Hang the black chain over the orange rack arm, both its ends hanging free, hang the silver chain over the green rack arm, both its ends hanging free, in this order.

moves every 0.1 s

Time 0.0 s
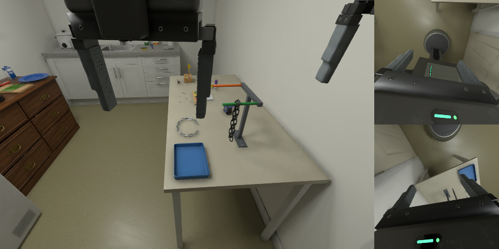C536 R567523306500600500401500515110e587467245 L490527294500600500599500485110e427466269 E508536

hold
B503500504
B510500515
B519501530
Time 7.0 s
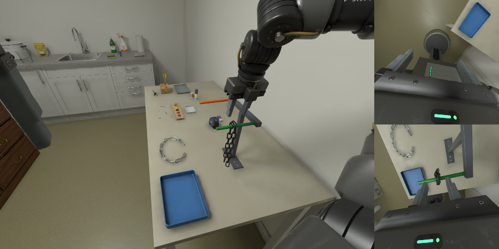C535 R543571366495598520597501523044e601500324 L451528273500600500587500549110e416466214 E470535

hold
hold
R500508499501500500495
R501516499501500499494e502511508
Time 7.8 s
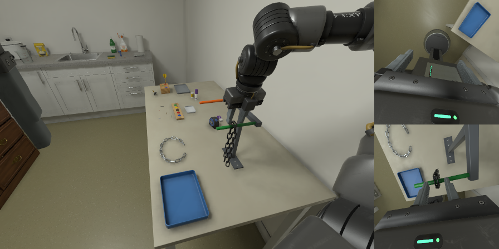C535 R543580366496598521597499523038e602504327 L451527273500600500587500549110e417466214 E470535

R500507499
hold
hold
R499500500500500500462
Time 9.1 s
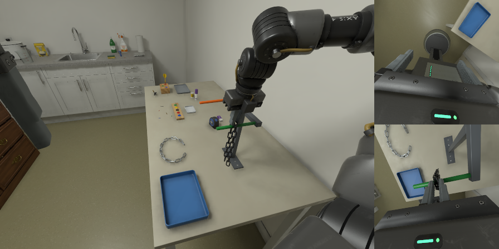C535 R543580366496598521597499523012e602505328 L451527273500600500587500549110e417466214 E470535

R499497499
hold
R500499500
hold
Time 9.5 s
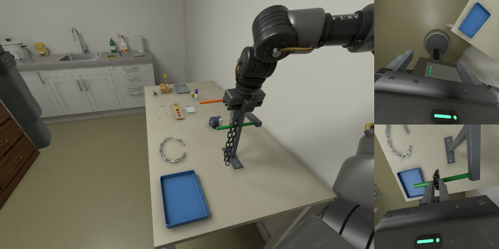C535 R543580365496598521597499523012e602505327 L451527273500600500587500549110e417466214 E470535

hold
hold
hold
hold
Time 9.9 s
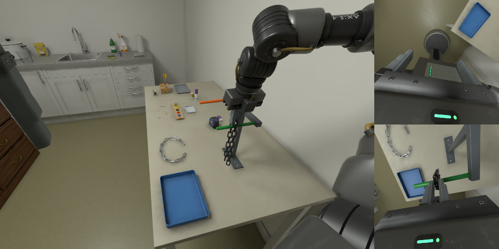C535 R543580366496598521597499523012e602505327 L451527273500600500587500549110e417466214 E470535

hold
hold
hold
hold
hold
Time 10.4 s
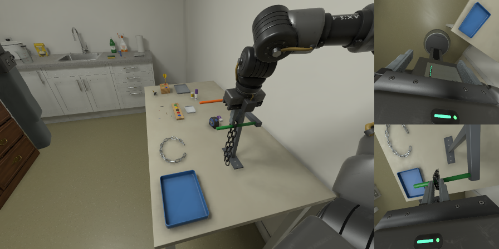C535 R543580365496598521597499523012e602505327 L451527273500600500587500549110e417466214 E470535

hold
hold
hold
hold
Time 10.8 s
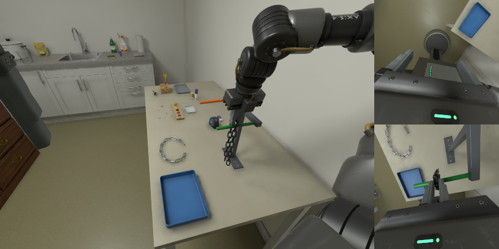C535 R543580365496598521597499523012e602505327 L451527273500600500587500549110e417466214 E470535

hold
R491499498
R481499495
R471500493
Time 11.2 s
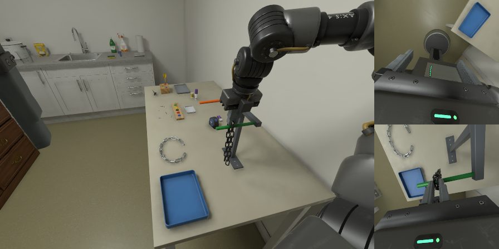C535 R539580365496598521597499523012e598503328 L451527273500600500587500549110e416466214 E470535

R465499491e471486506
R462499490e467485506
R462499492500500501500e466488506
R462500500e465491507
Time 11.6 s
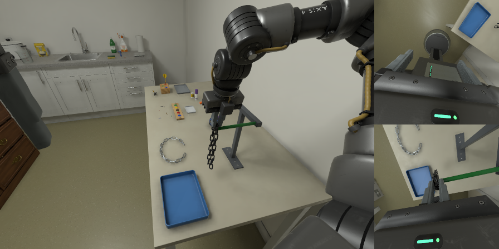C535 R524580361496598521597499523012e585498331 L451528273500600500587500549110e417466214 E470535

R464500510
R470499524
R477499536e473508514
R483499542e477514516
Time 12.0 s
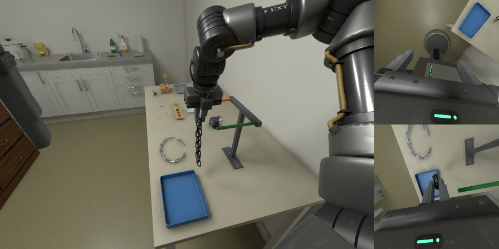C535 R511580370495598520597500523012e572498336 L451527273500600500587500549110e417466214 E470535

R486500544e476512514
R487500544
R486499545
R486498544
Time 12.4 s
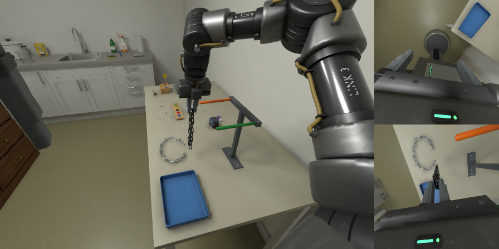C535 R505580389495598520597500523012e560502341 L451528273500600500587500549110e416466214 E470535

R488499544e468515510
R496499540e474516509
R506500534
R519499525
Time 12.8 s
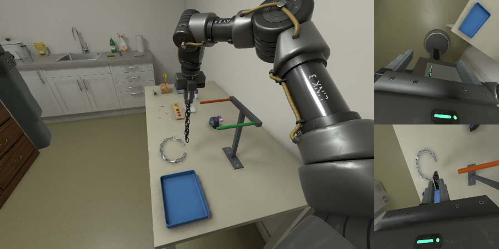C535 R503580405495598520597500523012e549508345 L451527273500600500587500549110e417466214 E470535

R527498515
R530498509
R529498507
R526499506
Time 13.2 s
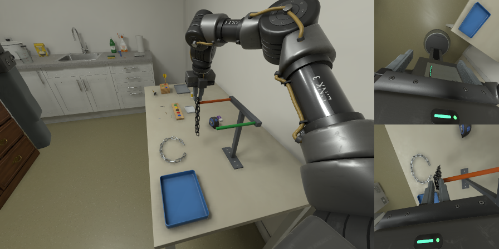C535 R514580410495598521597500523012e555509346 L451527273500600500587500549110e417466214 E470535

R525500506
R525500505
R525499505e517505502
R524499505
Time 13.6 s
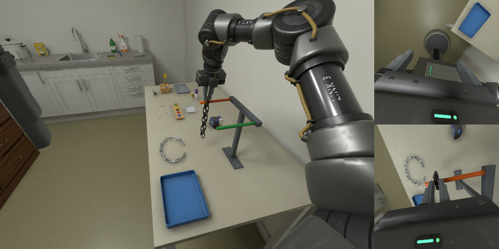C535 R525580413495598521597500523012e562510346 L451527273500600500587500549110e417466214 E470535

R521501505
R515503503
R507504501
R502503500
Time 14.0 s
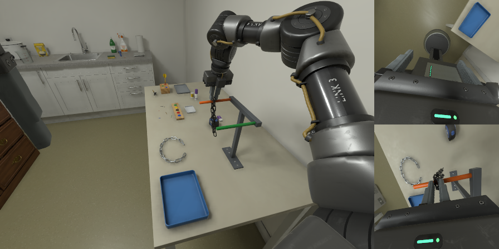C535 R531581414495598521597500523012e566512346 L451527273500600500587500549110e417466214 E470535

hold
hold
hold
hold
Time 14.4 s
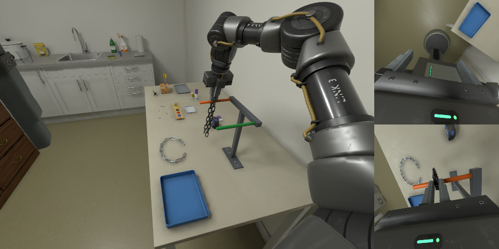C535 R531582414495598521597500523012e566512346 L451527273500600500587500549110e417466214 E470535

hold
hold
hold
hold
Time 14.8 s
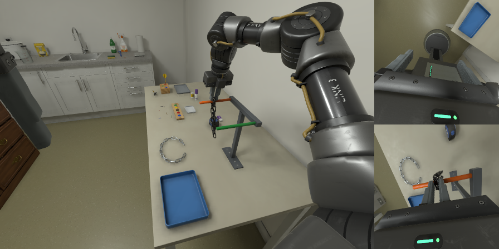C535 R531582414495598521597500523012e566512346 L451527273500600500587500549110e417466214 E470535

hold
hold
hold
hold
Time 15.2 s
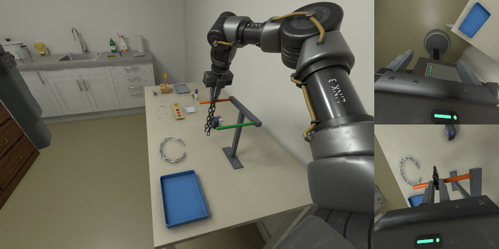C535 R531582414495598521597500523012e566512346 L451527273500600500587500549110e417466214 E470535

hold
hold
hold
hold
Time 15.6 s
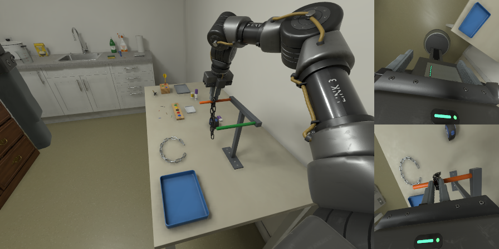C535 R531582414495598521597500523012e566512346 L451527273500600500587500549110e417466214 E470535

hold
hold
hold
hold
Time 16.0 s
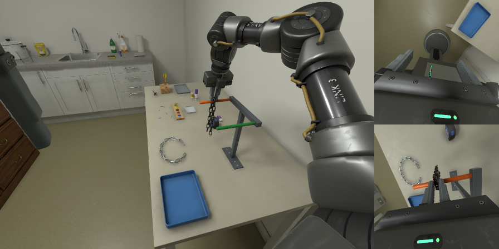C535 R531582414495598521597500523012e566512346 L451527273500600500587500549110e417466214 E470535

hold
hold
hold
hold
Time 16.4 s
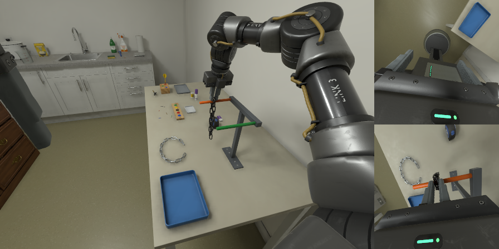C535 R531582414495598521597500523012e566512346 L451527273500600500587500549110e417466214 E470535

hold
hold
hold
hold
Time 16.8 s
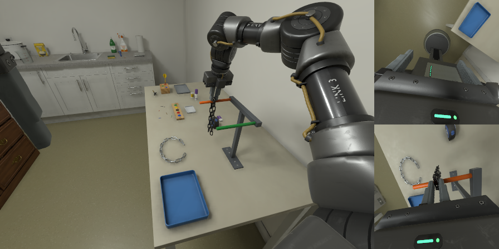C535 R531582414495598521597500523012e566512346 L451527273500600500587500549110e417466214 E470535

hold
hold
hold
hold
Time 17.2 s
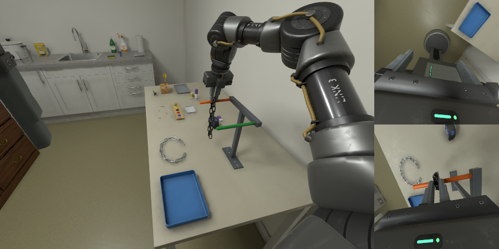C535 R531582414495598521597500523012e566512346 L451527273500600500587500549110e417466214 E470535

hold
hold
hold
hold
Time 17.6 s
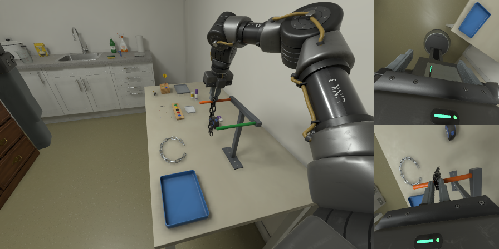C535 R531582414495598521597500523012e566512346 L451527273500600500587500549110e417466214 E470535

hold
hold
hold
hold
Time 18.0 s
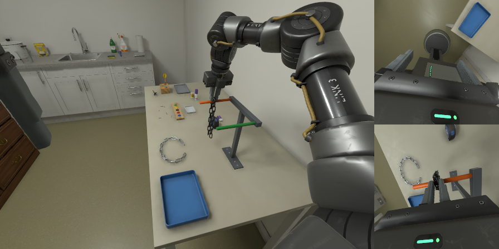C535 R531582414495598521597500523012e566512346 L451527273500600500587500549110e417466214 E470535

hold
hold
hold
hold
